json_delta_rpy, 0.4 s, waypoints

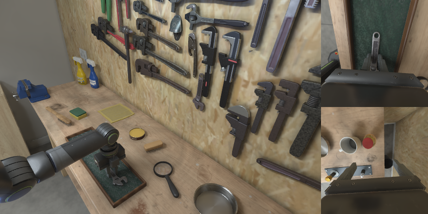R 641 -234 219, 0 0 -100, 0 -100 0, 110. L 495 463 21, 0 5 -100, 100 -2 0, 19. Camera 271 -99 669, 57 65 -50, 76 -65 1

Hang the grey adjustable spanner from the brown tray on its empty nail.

{"right": {"position": {"x": 0.2, "y": -0.2, "z": -0.2}}, "left": {"position": {"x": 0.3, "y": -0.6, "z": 55.4}, "grip": 0.00}}
